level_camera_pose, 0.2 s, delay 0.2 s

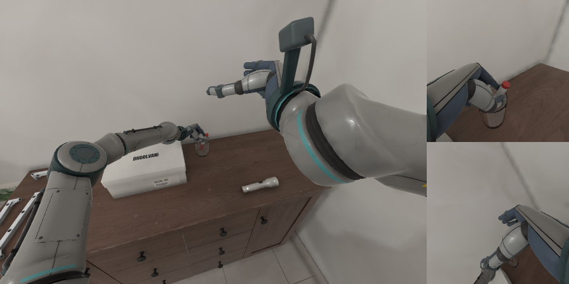R 38 105 325, -73 22 65, 64 -13 76, 93, tips 15 -10 122, 21 103 119, 4 105 123, -13 105 119, -28 101 98. L -46 513 661, 64 76 9, -6 17 -98, 0, tips 14 -36 122, 16 -64 122, 7 -33 70, -8 -29 64, -17 -31 57. Camera 625, 0 63 78, 100 0 0
R510526331427522565564487576093t500500500i500500500m500500500r500500500l500500500 L488628415564576509494517402000t500500500i500500500m500500500r500500500l500500500

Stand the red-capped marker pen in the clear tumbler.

L488628415564576509494517402003t500505500i500495500l501501501
